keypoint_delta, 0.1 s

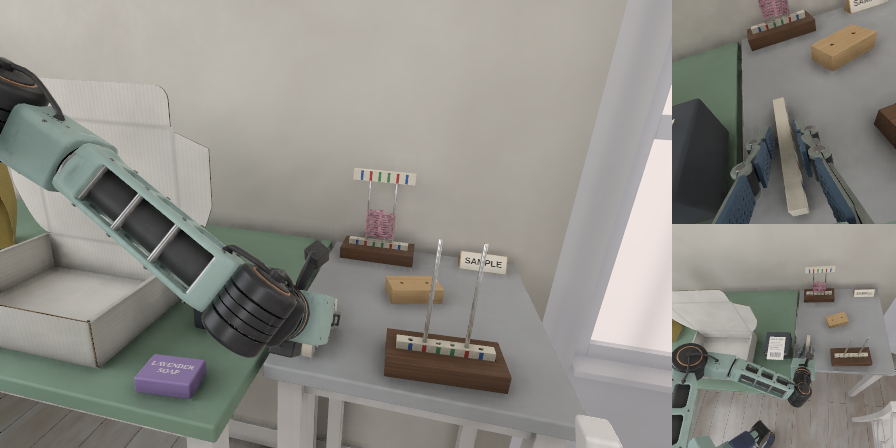R -7 358 554, 23 54 81, 96 0 -27, 28. Camera 389, 2 34 94, 100 -5 0

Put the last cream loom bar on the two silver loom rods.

R501500499519500495480500506
